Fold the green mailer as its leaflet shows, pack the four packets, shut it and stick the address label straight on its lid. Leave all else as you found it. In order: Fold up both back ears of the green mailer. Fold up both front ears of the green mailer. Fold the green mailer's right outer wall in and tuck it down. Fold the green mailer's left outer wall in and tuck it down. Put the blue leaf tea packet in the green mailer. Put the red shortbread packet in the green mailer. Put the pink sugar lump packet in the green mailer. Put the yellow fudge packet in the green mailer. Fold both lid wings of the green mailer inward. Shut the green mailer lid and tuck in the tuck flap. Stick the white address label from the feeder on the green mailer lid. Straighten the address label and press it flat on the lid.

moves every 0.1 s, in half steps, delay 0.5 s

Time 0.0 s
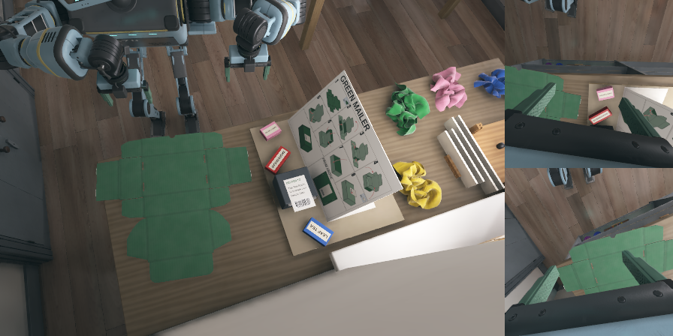C569 R421721387500600500599500512110e346680400 L511716409500600501599500511110e548696467

hold
R500496500 L500496500
R500486500e503510492 L500486500e500488500
R500472502e506510487 L500472502e500474502
R500462502e508498491 L500462502e499462504
R500454500e509488495 L500454500498500500500e497456504
R500448500e511482498 L500446500e496454499
R500448500e510476500 L500448500e496452499
R500452500498500500500e508474501 L500452500e496454501
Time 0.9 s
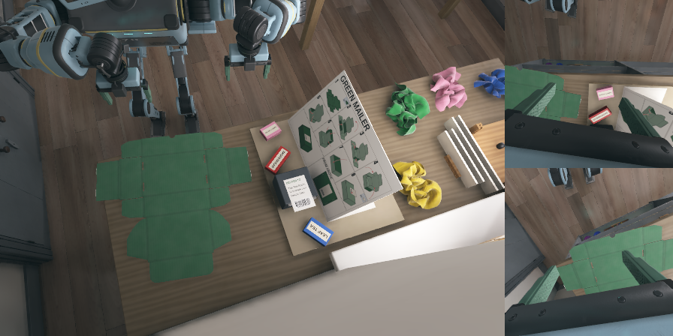C569 R421718387500600500599500512110e346681400 L511714409500600500599500511110e548695467

R500458500e506474501 L500456500e496456501
R498458500e506472503 L500458500e498458502
R500458500e508470503 L500458500e498458502
R500458500e508470503 L500458500e498458502
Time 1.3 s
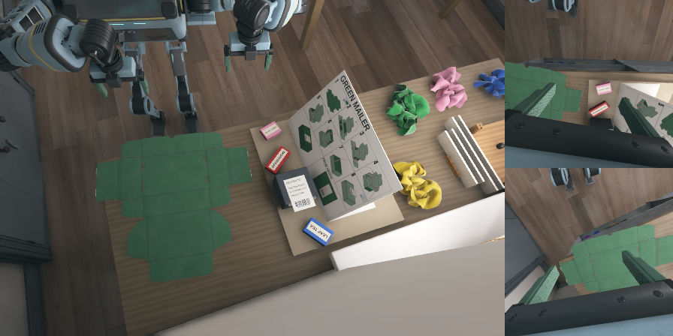C569 R421707387500600499599500512110e348679399 L511703410500600500599500511110e547686468

R500460500e508470503 L500460500e498458502
R500460500e508470503 L500460500e498460502
R500456500e509470506 L500456500e497456504
R500462500e507472505 L500460500e498460502
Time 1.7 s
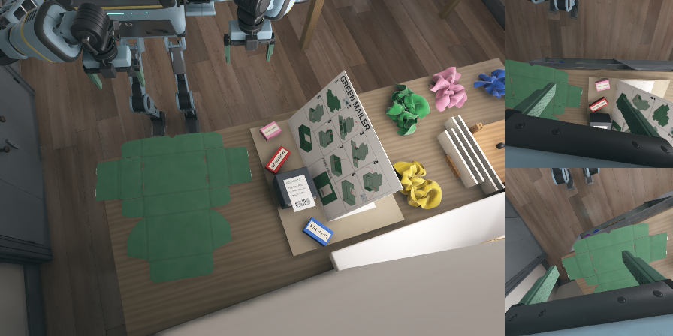C569 R420697387500600498599500512110e350673399 L511693409500600500599500511110e546676468

R500464500e507474505 L500462500e498460502
R500468500e505474507 L500468498e497460504
R500480500502500500500e503476507 L500478498e499466504
R500494498 L500492498502500500500
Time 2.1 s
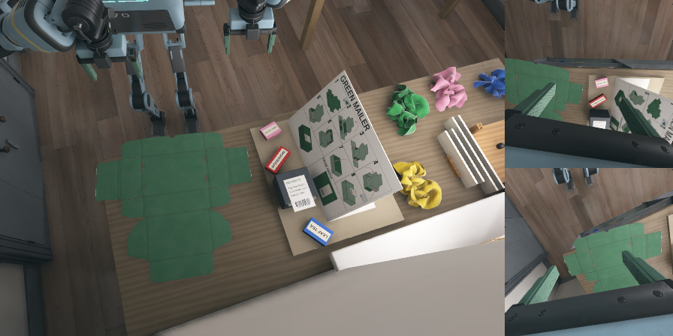C569 R421687387500600498599500512110e351666400 L511683410500600500599500511110e546666468

R500502498 L500500498
hold
R500494500
hold
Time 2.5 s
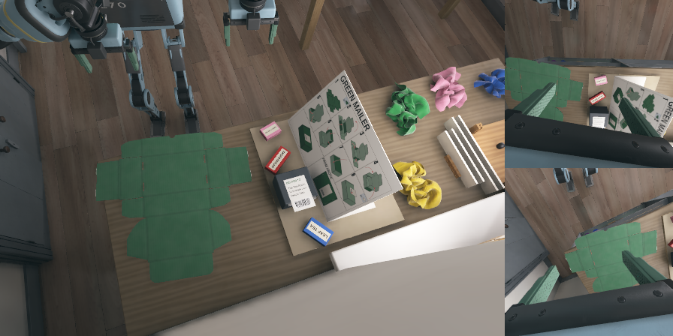C569 R421680387500600499599500512110e352660401 L511676409500600500599500511110e545657469

hold
L500500500 B504500501
B514501503
B528501507
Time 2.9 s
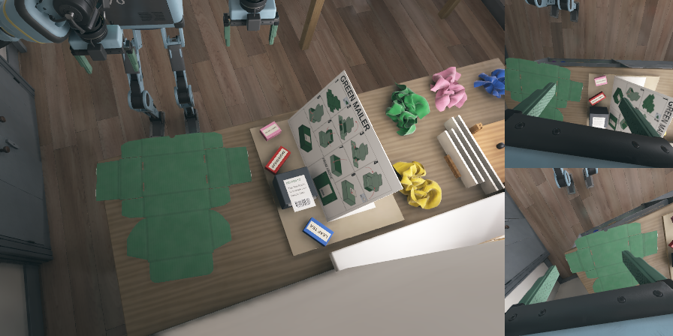C569 R421680387500600499599500512110e352659401 L511676409500600501599500511110e545655469

B541502510
B551502512
B558503513
B561503514
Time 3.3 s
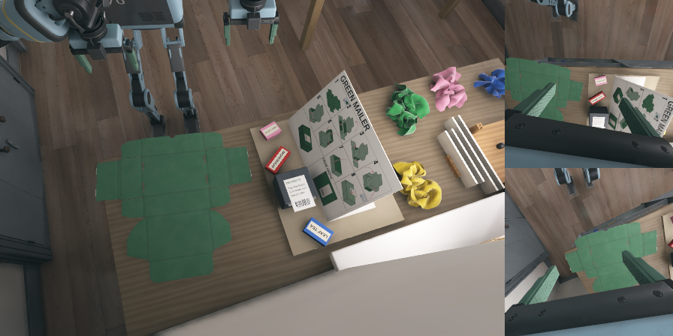C569 R421680386500600499599500512110e352659401 L512675409500600500599500511110e545655468

B559503514
B554503513
B546502511
B536502508
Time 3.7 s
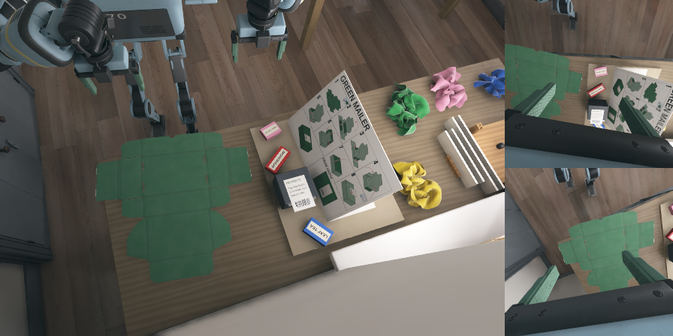C569 R428680368500600499599500515110e358659383 L518676393500600500599500514110e549655456

B524501505
hold
hold
hold
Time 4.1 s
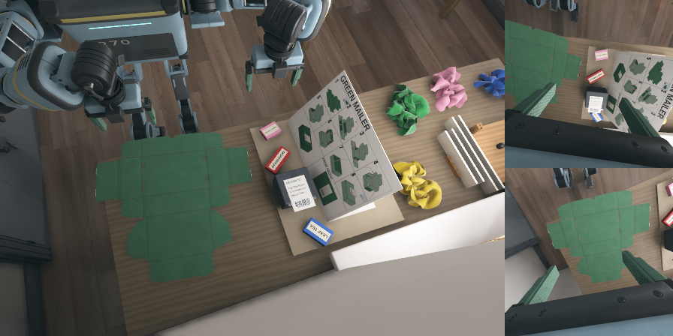C569 R438680343500600500598500519110e368659355 L527676372500600501598500518110e555655436

hold
hold
hold
hold
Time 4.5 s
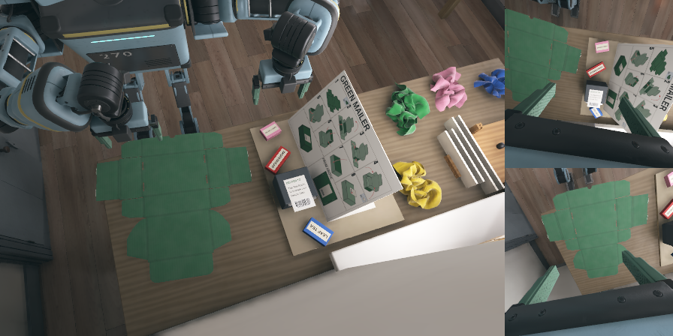C569 R441680334500600500598500520110e372659344 L530676364500600501598500520110e558655428

hold
hold
hold
hold
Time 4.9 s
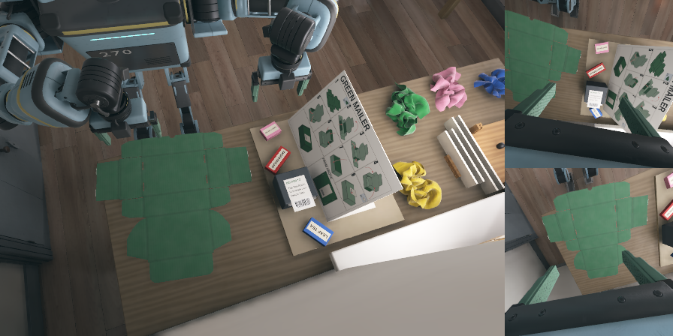C569 R441680335500600499598500520110e372659344 L530676366500600501598500520110e558655428

hold
L496502499500498502500
L492504499501496504500
L488506500501496506500
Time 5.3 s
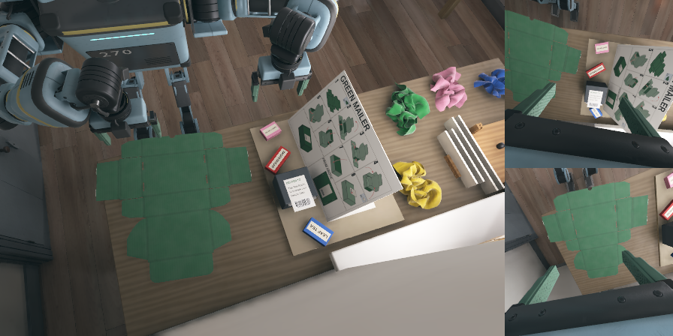C569 R441680336500600499598500520110e372659344 L530675366500600500598500520110e558655428

L482508499501494506500
L478510498503492509500
L474512498504488513500
L470514497504486515500
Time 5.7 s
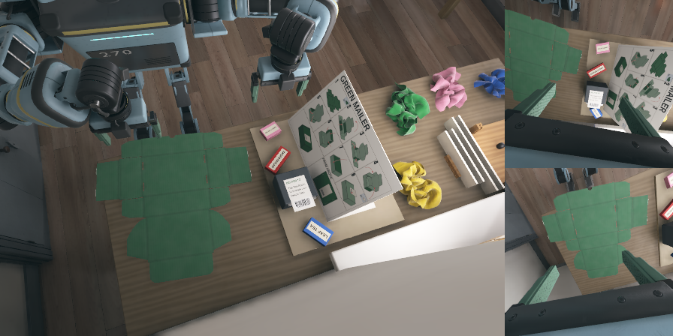C569 R441680336500600499598500520110e372659344 L529676366499600500598501521110e558655428

L466514498506484515500
L462514499507482517500e500500500
L455516500509480520500
L453516502510478522500
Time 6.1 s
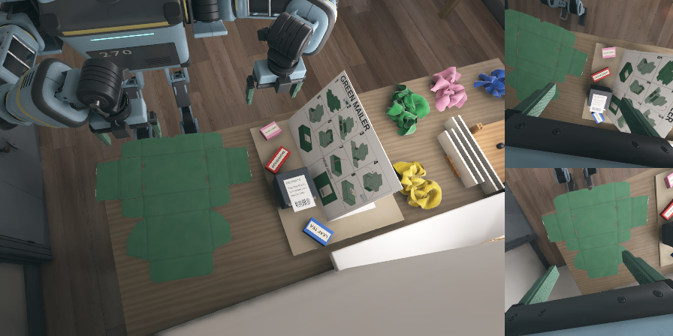C569 R441680336500600499598500520110e372659344 L525678365493600502596506526110e558656428

L451514502514476523500
L447512503518474523500
L440512504520470526500e499500496
L440508506524468526500
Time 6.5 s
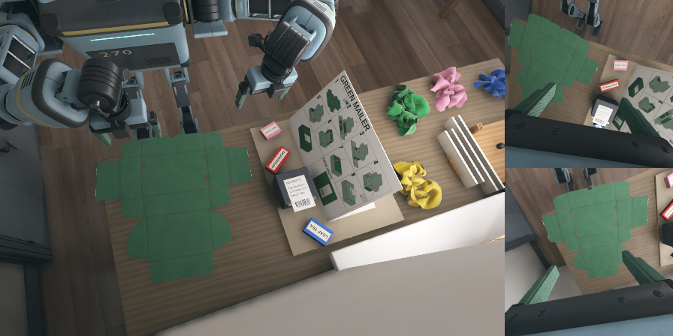C569 R441680336500600499598500520110e372659344 L517681365480598505591517539110e558657427

L438504506528466527500
L436504505534464528500
L436498505538462529500
L436494505544460530500
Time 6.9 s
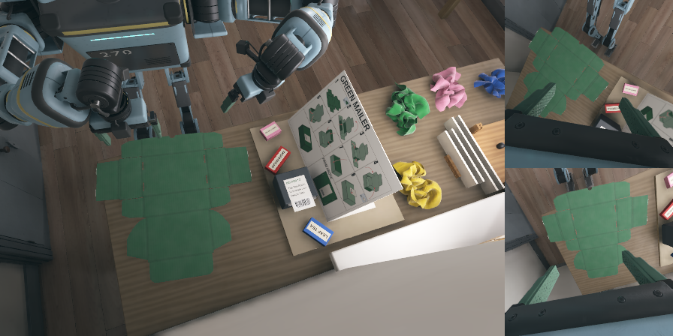C569 R441680336500600499598500520110e372659344 L505684365462592510577525558110e558658425

L438488504550458529500e500508498
L441484502554458528500e500506498
L441482498560458529500e501510496
L444480492566458528500
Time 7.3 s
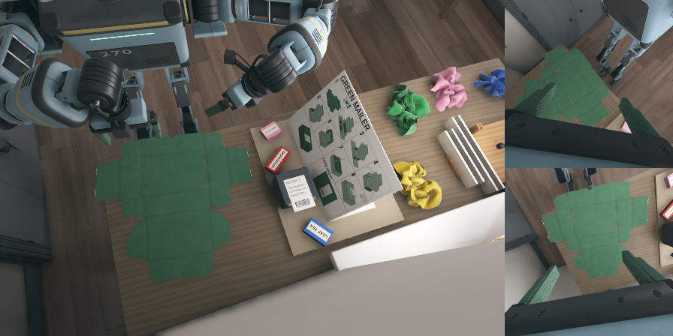C569 R441680336500600499598500520110e372659344 L491685367440578517553522582110e558660424

L449480487573458527500
L454478482579460526500
L462480475583462526500
L467482468589462525500
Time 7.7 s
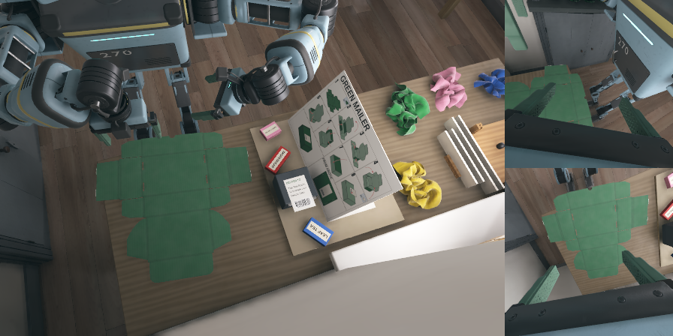C569 R441680336500600499598500520110e372659344 L478682367419556521521495598110e558662423

L474486463593464526500
L479494458597466527500e499510494
L484502453601468528500
L490510450605470528500
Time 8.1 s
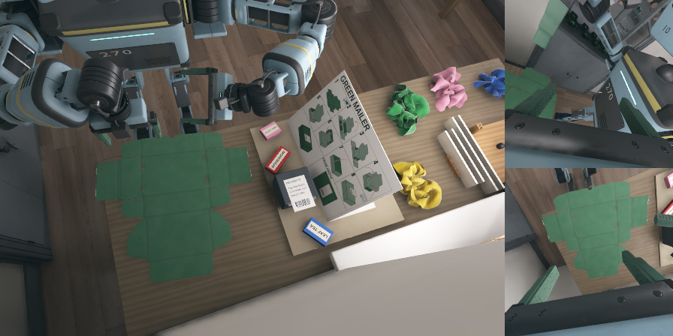C569 R441680336500600499598500520110e372659344 L467678364405526516498443582110e558665422

L495520446607472529500
L501534445609474529500
L505536438597472527500
L514522419568462518500
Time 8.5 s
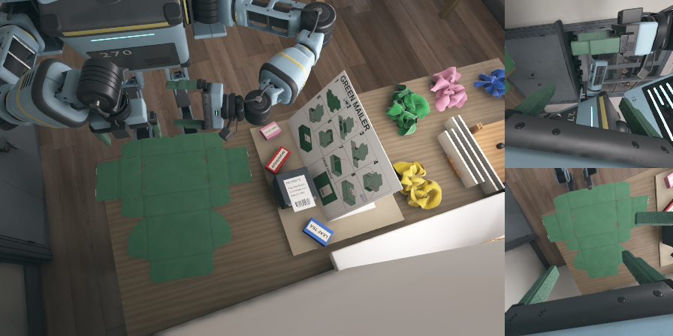C569 R441680336500600499598500520110e372659344 L461676355400501499499402522110e558668420

L525510405547456508500
L533508404540454503500
L537510413540454503500
L542514424540456503500
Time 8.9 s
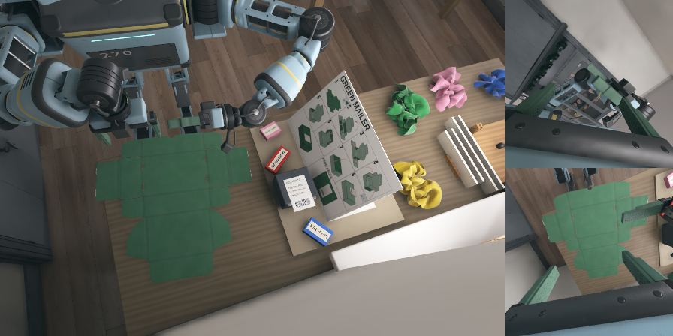C569 R441680336500600499598500520110e372659344 L460682343404490472524419447110e558672419

L544520434540458505500
L544526445542460505500
L546532455544462506500
L546532467544462506500e494502489
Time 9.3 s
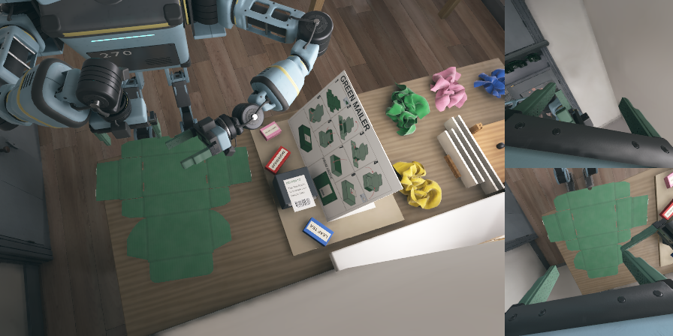C569 R441680336500600499598500520110e372659344 L466685323419500441549445432110e557672416

L542536479542462505500e494508489
L541540489542466505500e492502486
L539542497542468505500e494506487
L535538506542470505500e492502486
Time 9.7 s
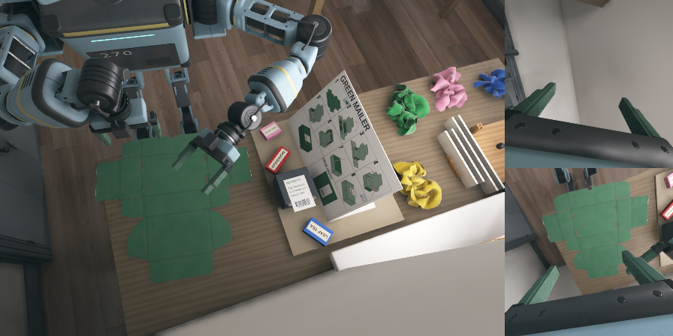C569 R441680336500600499598500520110e372659344 L476690310441520422572469437110e556673414

L530536515540470503500e494502489
L531530520538472501500e494500489
L532534524538476501500e495502491
L530524527535478500500e497504493
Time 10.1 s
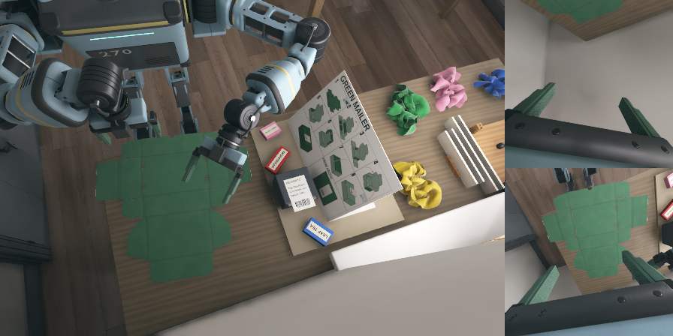C569 R441680336500600499598500520110e372658344 L485699306461544419588491453110e554673411

L525522533533478498500e495504491
L524522535531480497500e495506491
L522514534529482497500e495498493
L520514538529484497500e495500493
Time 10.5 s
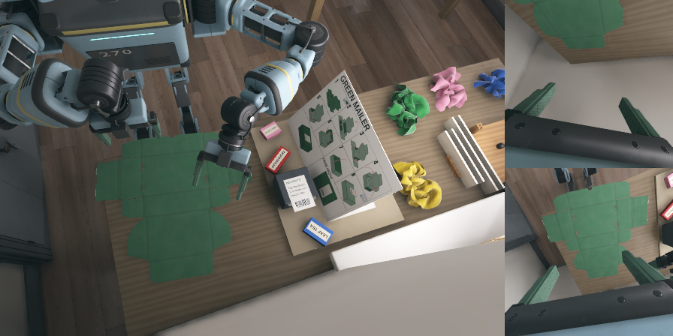C569 R441680336500600499598500520110e372659344 L492706310477567430596505473110e553674409

L518508538527486497500e495500493
L516512537527486497500e497506493
L514506535523488498500e497506493
L513504533523490498500e499504496
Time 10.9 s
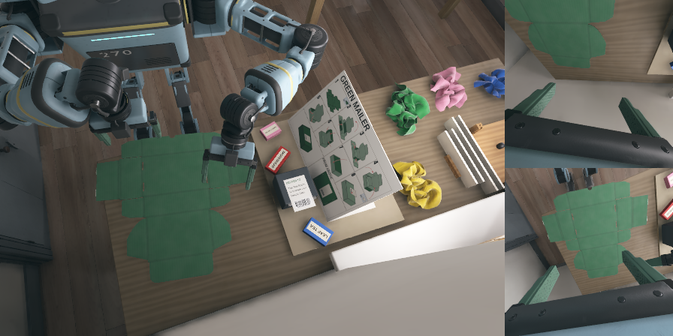C569 R441680336500600499598500520110e372659344 L498711317487583445599508490110e553675407

L513500531521492496500e497500495
L509498530519492495500e497500495
L507500528517492497500e498500498
L508502524514494498500e498502498
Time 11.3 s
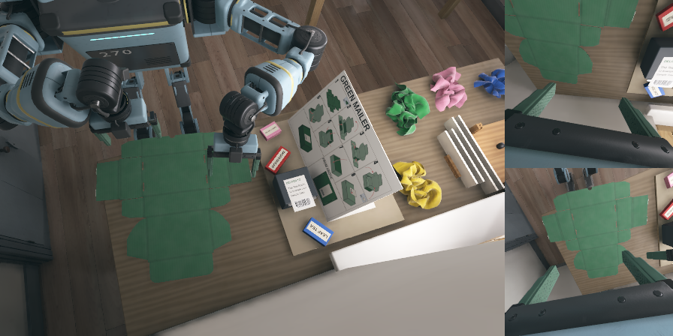C569 R441680335500600499598500520110e372659344 L502713325495592462600507503110e552675406

L507498519511496498500e498502498
L505500517511496498500
L504498513509498497500
L505498509506498499500
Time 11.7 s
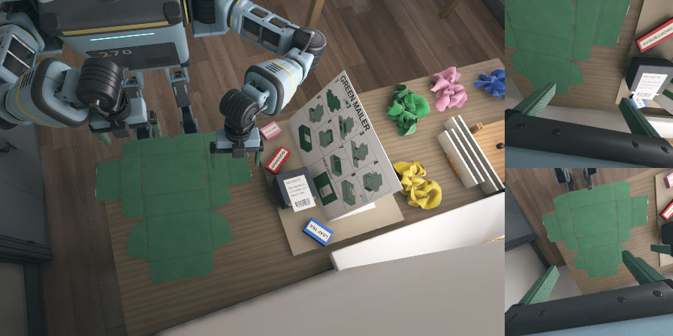C569 R441680336500600499598500520110e372658344 L504713332499597476599503510110e551675405

L503500507
L501500504
hold
hold
